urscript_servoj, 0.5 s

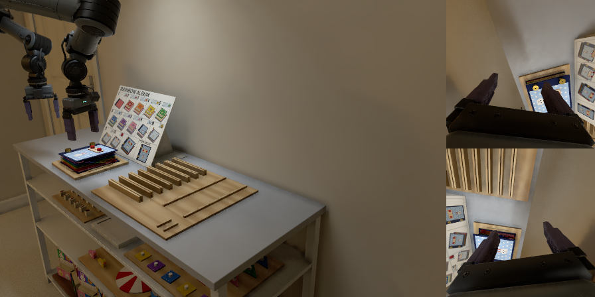R joints 74 48 -106 124 -72 -24 54, 314 -205 203, 0 0 -100, -94 -34 0, 92. L joints 74 41 -107 121 -72 -24 50, 323 171 193, 1 -1 -100, 89 -46 1, 92. Torso joints 627. Base. Camera -172 -1352 555, 67 66 -34, 70 -71 -1
servoj([1.2928, 0.8306, -1.8472, 2.1663, -1.2636, -0.4191, 0.9495]) # right
rq_move(7) # right
servoj([1.2915, 0.7073, -1.8625, 2.1036, -1.2529, -0.4244, 0.8803]) # left
rq_move(7) # left
set_torso([0.627])
set_base([0.000, 0.000, 0.0000])

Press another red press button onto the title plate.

servoj([1.2914, 0.8297, -1.8479, 2.1643, -1.2630, -0.4198, 0.9486]) # right
servoj([1.3057, 0.7596, -1.8708, 2.1622, -1.2626, -0.4273, 0.8431]) # left
